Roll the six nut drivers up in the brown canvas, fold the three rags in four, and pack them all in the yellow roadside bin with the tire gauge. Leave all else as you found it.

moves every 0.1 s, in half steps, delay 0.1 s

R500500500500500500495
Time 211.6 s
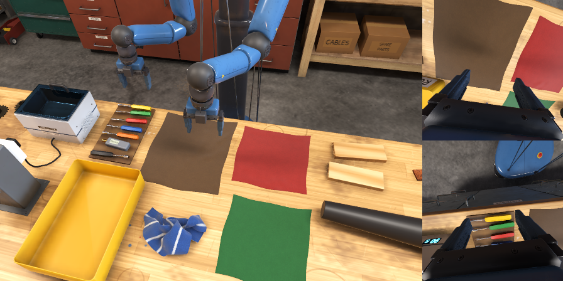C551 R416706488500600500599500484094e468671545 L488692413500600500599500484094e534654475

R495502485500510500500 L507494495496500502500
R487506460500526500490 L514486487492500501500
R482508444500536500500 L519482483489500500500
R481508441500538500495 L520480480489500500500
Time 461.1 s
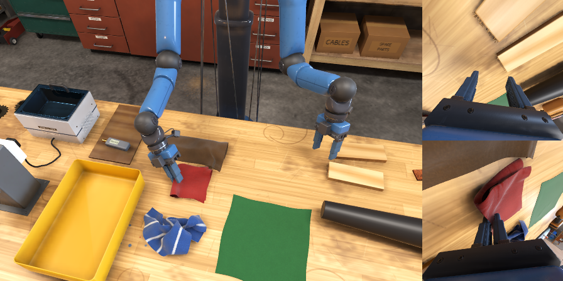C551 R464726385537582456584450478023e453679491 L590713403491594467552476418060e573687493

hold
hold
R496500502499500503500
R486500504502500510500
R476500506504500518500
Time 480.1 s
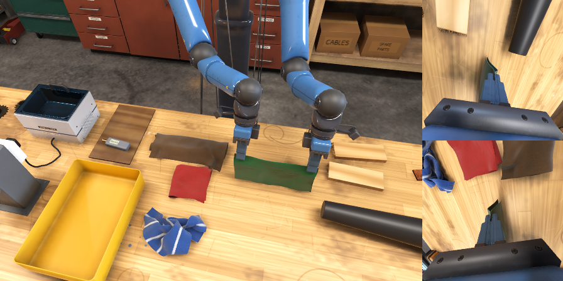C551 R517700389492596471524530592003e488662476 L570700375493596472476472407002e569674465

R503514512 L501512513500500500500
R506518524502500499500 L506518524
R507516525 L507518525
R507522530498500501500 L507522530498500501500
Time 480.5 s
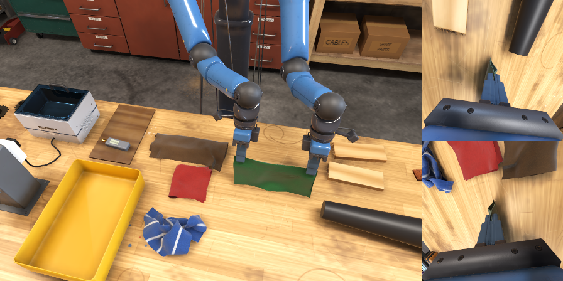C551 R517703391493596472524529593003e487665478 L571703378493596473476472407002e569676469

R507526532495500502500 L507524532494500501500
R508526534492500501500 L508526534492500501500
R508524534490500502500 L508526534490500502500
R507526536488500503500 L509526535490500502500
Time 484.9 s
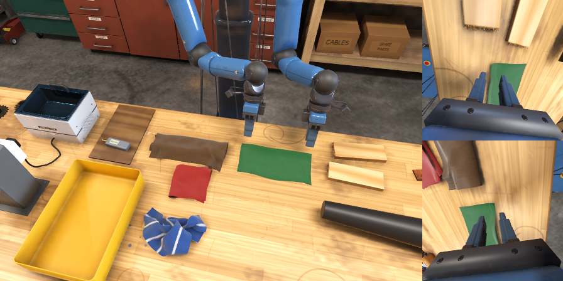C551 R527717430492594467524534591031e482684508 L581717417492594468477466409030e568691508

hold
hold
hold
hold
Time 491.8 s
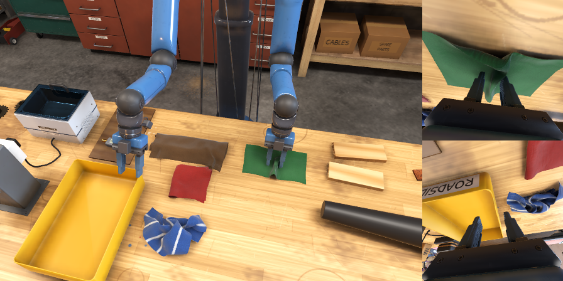C551 R430699377487587452597501475049e450672480 L549729402491594467597500475034e563689500

L500504500500500500495
hold
L498504501500500500495
hold
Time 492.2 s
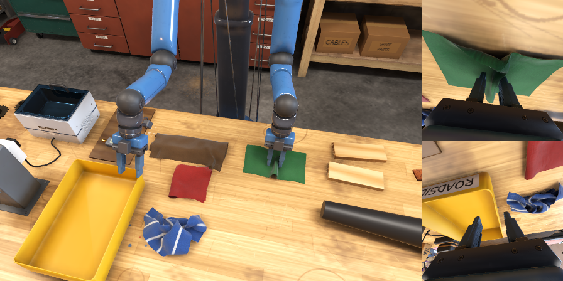C551 R430699377487587452597501475049e450672480 L549729402491594467597500475025e563689500

L501504502
L501504502502500499494
hold
hold
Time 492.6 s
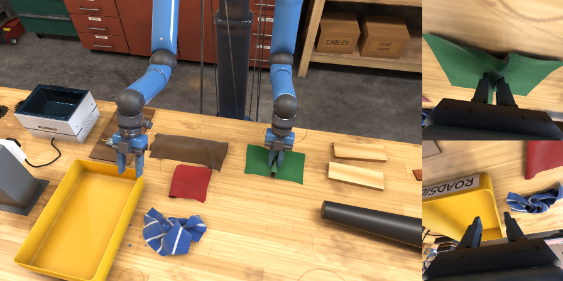C551 R430699377487587452597501475049e450672480 L549729402492594467597500475019e563689500

L500504500501500502496
hold
hold
L500504500500500500492
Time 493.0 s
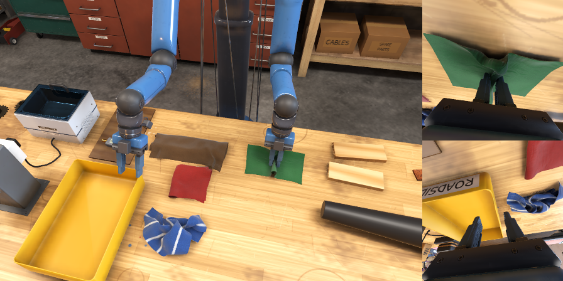C551 R430699377487587452597501475049e450672480 L549729402491594467597501475016e563689500

L500504500500500500492
L501504502500500500495
hold
hold
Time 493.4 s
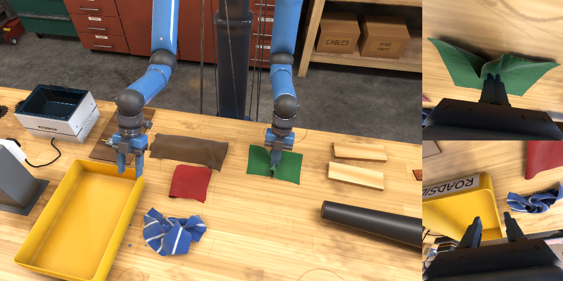C551 R430699377487587452597501475049e450672480 L549729402491594467597501475004e564689500

hold
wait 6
L500490500
L500474500
L500464500
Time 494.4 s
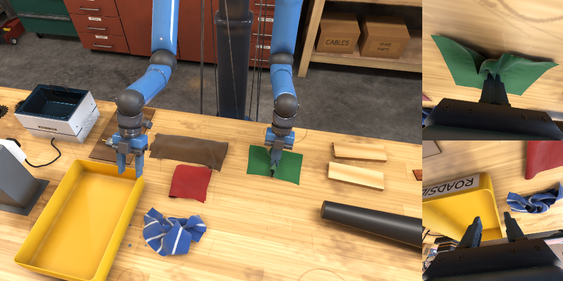C551 R430699377487587452597501475049e450672480 L549726402491594467597501475003e563689499

L500460500
L500460500
L501464502
L501478502
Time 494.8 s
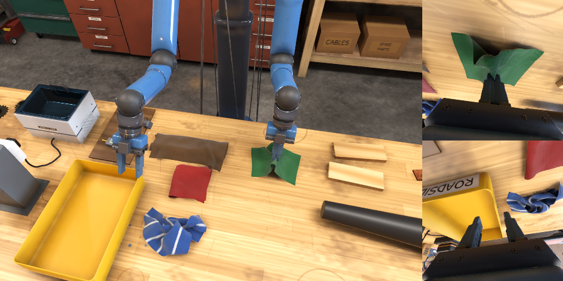C551 R430699377487587452597501475049e450672480 L549718403491594467597501475003e563689497

hold
hold
hold
L501478497
L500454496
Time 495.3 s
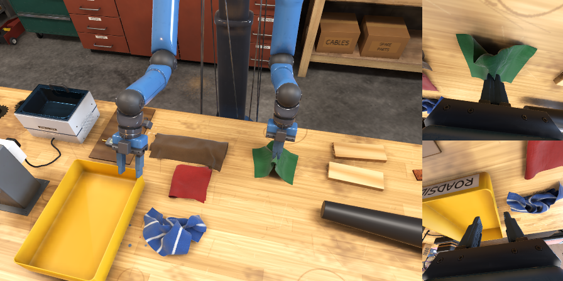C551 R430699377487587452597501475049e450672480 L549717403491594467597501475003e563688496

L500446496
L501450493
L502462475
L504474459
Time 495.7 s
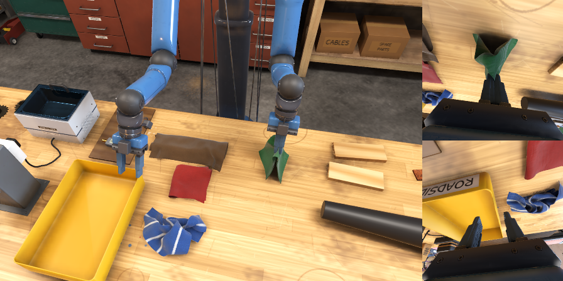C551 R430699377487587452597501475049e450672480 L549706401491594467597501475003e562686490

L504480450
L505482447
L503482448
L504482450
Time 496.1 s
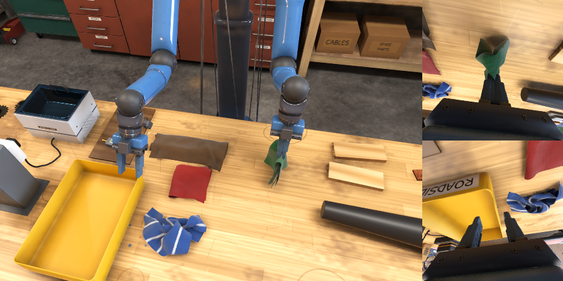C551 R430699377487587452597501475049e450672480 L550701390491594467597501475003e562682479

L506488445
L507496440
L508500438
L508502438
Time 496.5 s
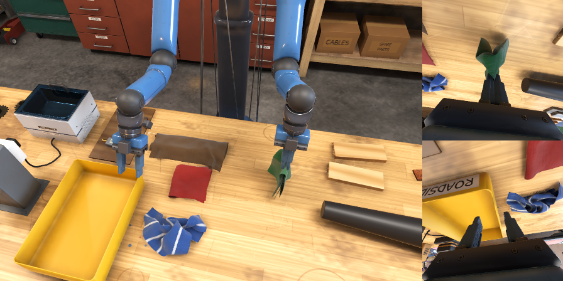C551 R430699377487587452597501475049e450672480 L551700377491594467597501475003e562676468

L509500437
L508500438
L508500438
L508500444
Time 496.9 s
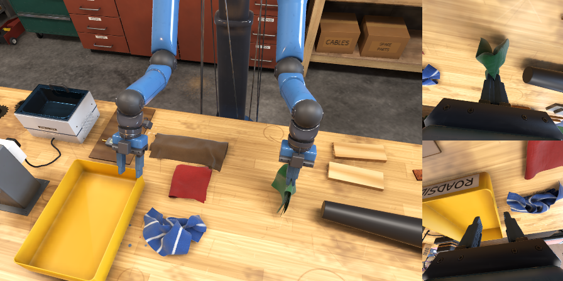C551 R430699377487587452597501475049e450672480 L553700363491594467597501475003e562667457

L504498465
hold
R501498502
hold
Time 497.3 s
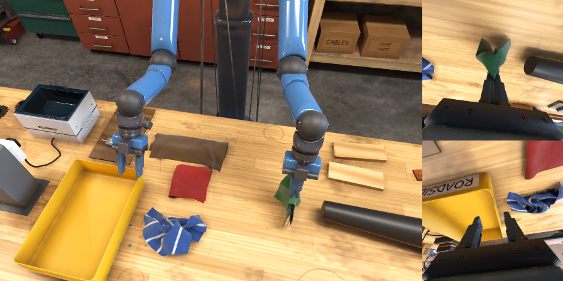C551 R430699376487587452597501475049e450672480 L554700356491594467597501475003e563664454

hold
hold
hold
hold
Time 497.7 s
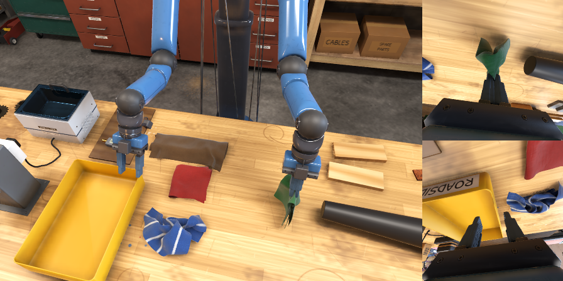C551 R430699377487587452597501475049e450672480 L554700357491594467597501475003e563664454

hold
hold
hold
hold
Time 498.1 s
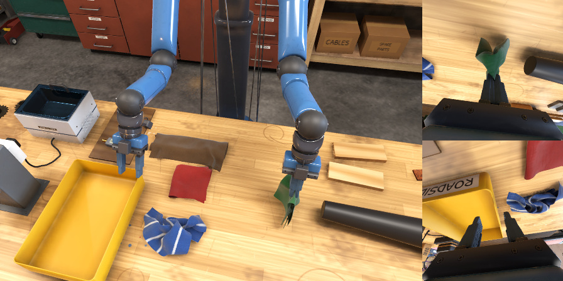C551 R430699377487587452597501475049e450672480 L554700357491594467597501475003e563664454

hold
hold
hold
hold
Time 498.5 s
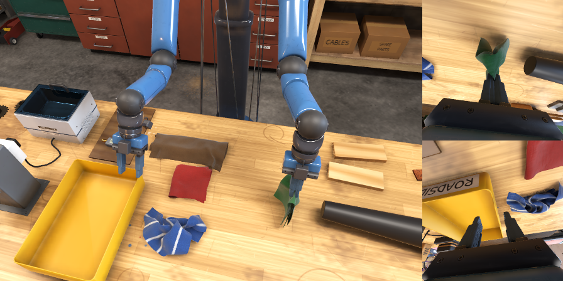C551 R430699377487587452597501475049e450672480 L554700357491594467597501475003e563664454

hold
L486512504499500494500
L472526506497500488500
L463526510496500486500
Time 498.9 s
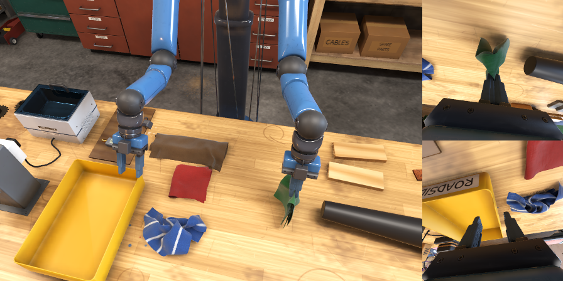C551 R430699377487587452597501475049e450672480 L552702357494594467597498475003e560665455

L461516511497500488500
L461512511497500488500
L463512510497500488500
L466512508498500490500
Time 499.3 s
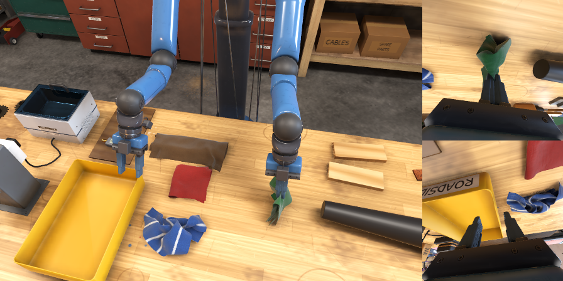C551 R430699377487587452597501475049e450672480 L543706359502593464596488475003e554667458

L470512507499500492500
L470510507499500492500
L471510508498500490500
L471510508496500491500
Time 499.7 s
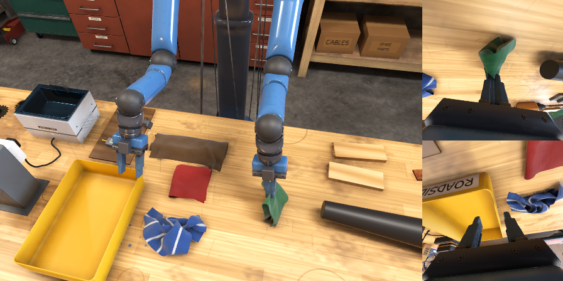C551 R430699377487587452597501475049e450672480 L536709361509592463595481476003e550668459

L469510509496500491500
L469512509498500490500
L468514507498500490500
L468514507498500490500
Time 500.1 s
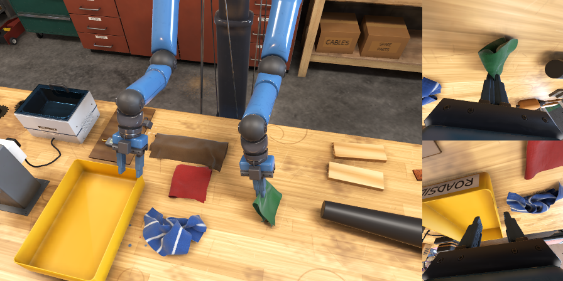C551 R430699377487587452597501475049e450672480 L530712363515591461594474476003e546668461

L466514508498500490500
L466514508498500490500
L466512508497500488500
L471514508497500488500
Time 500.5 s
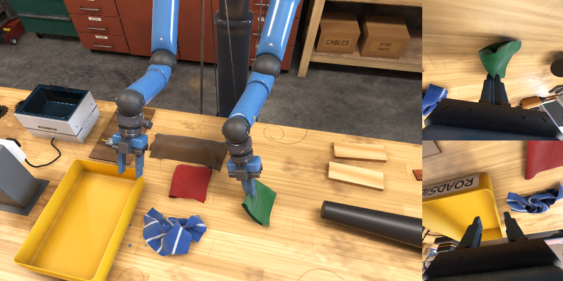C551 R430699377487587452597501475049e450672480 L523715364522589459591466477003e540667462

L471516508498500490500
L473518508498500490500
L473518508498500490500
L473518508498502490500
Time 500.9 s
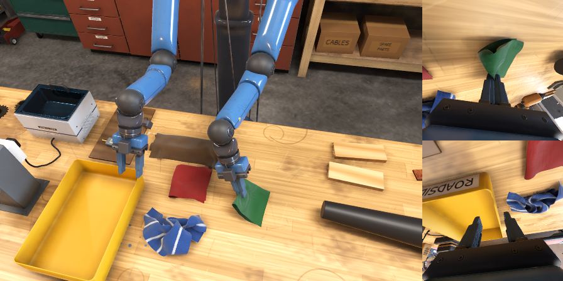C551 R430699377487587452597501475049e450672480 L516719366529586458588459477003e535665462

L472518506496500491500
L469520509496500491500
L467520510498500490500
L466520508498500490500
